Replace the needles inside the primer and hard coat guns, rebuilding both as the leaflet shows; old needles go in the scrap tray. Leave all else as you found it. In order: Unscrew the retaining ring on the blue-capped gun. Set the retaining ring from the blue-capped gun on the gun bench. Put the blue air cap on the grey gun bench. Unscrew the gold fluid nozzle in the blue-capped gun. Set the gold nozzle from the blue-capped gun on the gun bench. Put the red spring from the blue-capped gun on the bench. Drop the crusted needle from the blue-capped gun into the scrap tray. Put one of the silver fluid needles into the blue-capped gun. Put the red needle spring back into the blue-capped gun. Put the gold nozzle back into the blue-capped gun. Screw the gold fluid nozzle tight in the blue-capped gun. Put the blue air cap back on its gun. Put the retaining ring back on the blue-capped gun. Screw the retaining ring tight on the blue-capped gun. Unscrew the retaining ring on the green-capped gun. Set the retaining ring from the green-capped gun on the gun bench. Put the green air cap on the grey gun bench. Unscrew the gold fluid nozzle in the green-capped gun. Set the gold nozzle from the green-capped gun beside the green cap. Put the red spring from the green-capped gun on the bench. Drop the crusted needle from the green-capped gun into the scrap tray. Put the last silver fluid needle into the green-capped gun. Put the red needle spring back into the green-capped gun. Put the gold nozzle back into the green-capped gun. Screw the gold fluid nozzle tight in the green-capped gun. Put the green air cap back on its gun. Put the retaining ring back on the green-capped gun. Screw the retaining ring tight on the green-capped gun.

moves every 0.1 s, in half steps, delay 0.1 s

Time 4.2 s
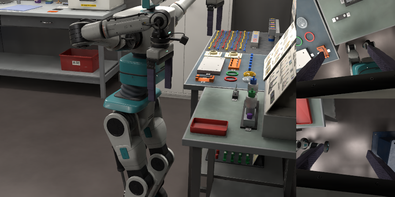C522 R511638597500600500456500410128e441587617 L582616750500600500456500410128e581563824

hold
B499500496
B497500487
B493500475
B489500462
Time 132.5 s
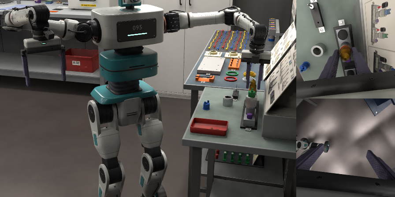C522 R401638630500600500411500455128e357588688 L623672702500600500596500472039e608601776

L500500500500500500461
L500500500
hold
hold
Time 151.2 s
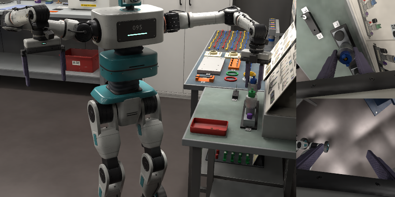C522 R401638630500600500411500455128e357588688 L623672703500600500585500448046e608601776

hold
hold
L500504500500544500500
L500504500500588498500e500498500
L500504500500606498500
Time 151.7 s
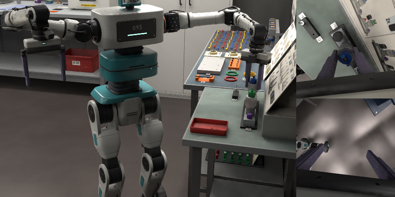C522 R401638630500600500411500455128e357588688 L623672703500600500564500424046e608601776

L500504500500606500500
L500504500500606500500
L500504500500606500500e499498504
L500504500500608500500
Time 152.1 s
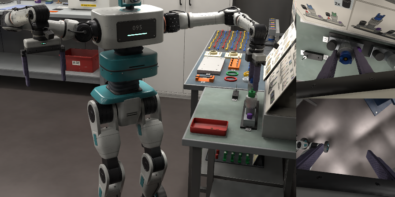C522 R401638630500600500411500455128e357588688 L623672702500600500491500400046e608601776

L500504500500608500500
L500504500498606500500
L500504500498606500500e500500502
L500504500498606500500
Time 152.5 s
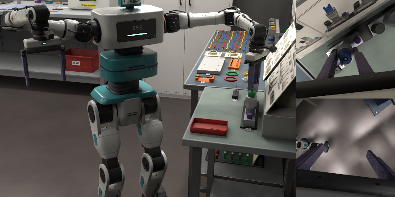C522 R401638630500600500411500455128e357588688 L623672702500600500422500437046e608602776

L500504500498606500500
L500504500500606500500
L500504502500606500500e500496500
L500504502498608500500
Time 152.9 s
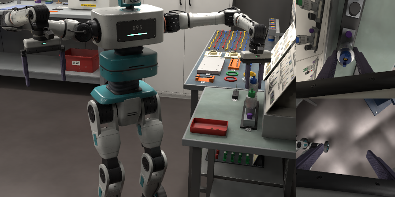C522 R401638630500600500411500455128e357588688 L623672702500600500401500511046e608602776

L500504502500608500500
L500504502500606500500
L500504502500604500500
L500504502500604500500e500498500
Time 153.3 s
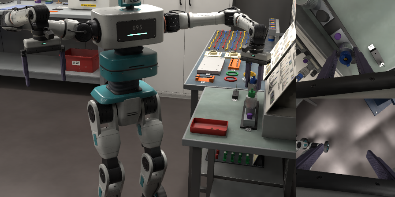C522 R401638630500600500411500455128e357588688 L623672702500600500439500579046e608603776

L502504501500606500500
L502504501500606500500
L502504501500606500500
L502504500500606500500
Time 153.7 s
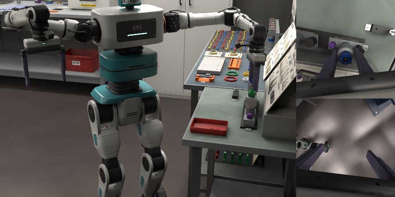C522 R401638630500600500411500455128e357588688 L623672702500600500514500599046e608603776

L502504500500606500500e500496498
L502504500500606498500
L502504500500598500510
L502504500500562500500
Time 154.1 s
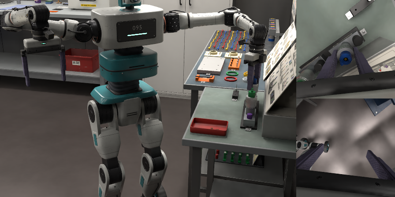C522 R401638630500600500411500455128e357588688 L623672703500600500579500561046e608603776

hold
hold
hold
hold
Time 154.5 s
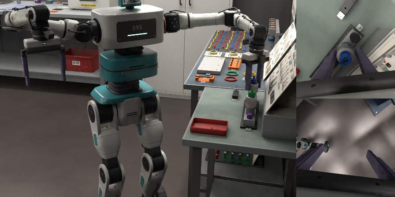C522 R401638630500600500411500455128e357588688 L623673702500600500585500553056e608603776

L500498500500492500500
L500498500500454500500
L500498500500412500500
L500498500500394500500e499494504
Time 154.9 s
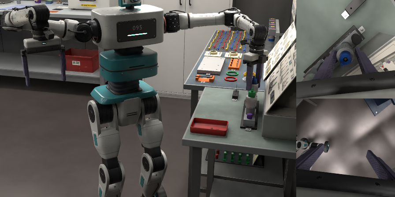C522 R401638630500600500411500455128e357588688 L623672702500600500562500578056e608603776

L500500500500390500500
L500500500500390500500
L500500500500390500500
L500500500500390500500e500492498
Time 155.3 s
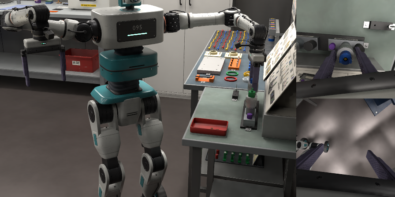C522 R401638630500600500411500455128e357588688 L623672702500600500484500599056e608603776

L500500500500390500500
L500498500500388500500
L499500502500388502500
L500500500500390500500
